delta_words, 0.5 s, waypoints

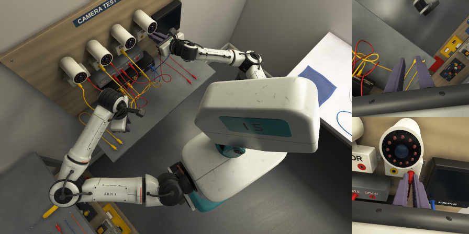R -86 753 704, -65 35 67, 72 0 70, 11. L -175 794 246, -1 100 0, -2 0 -100, 26. Base. Camera 1038, 4 94 34, 100 -4 0

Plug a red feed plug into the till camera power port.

R left 1 down 1 away 2 tipaway 0 close 11 L left 2 down 2 away 2 tipaway 0 B501500501
